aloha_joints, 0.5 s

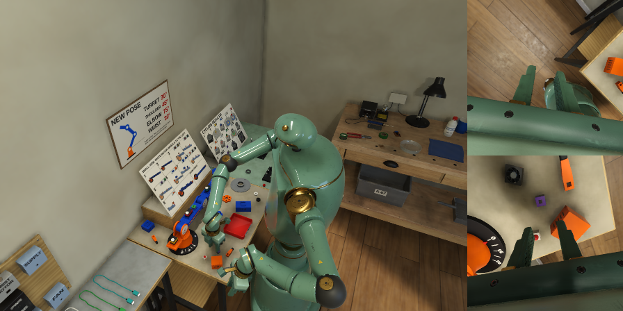R joints 76 -11 -107 66 -126 84 6, 398 107 77, 0 0 -100, -78 62 0, 34. L joints 74 100 -92 141 78 -72 -104, 311 393 213, 34 3 -94, 10 -99 1, 28. Torso joints 409. Base. Camera 286 1020 1354, 1 -79 -62, -100 -1 -1
[1.296, 1.745, -1.609, 2.463, 1.367, -1.263, -1.819, 0.26, 1.320, -0.187, -1.867, 1.152, -2.201, 1.465, 0.100, 0.31, 0.409, 0.000, 0.000, 0.000]

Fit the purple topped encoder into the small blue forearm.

[1.296, 1.745, -1.609, 2.463, 1.367, -1.262, -1.820, 0.26, 1.236, -0.127, -1.901, 1.192, -2.254, 1.389, 0.188, 0.31, 0.409, 0.000, 0.000, 0.000]
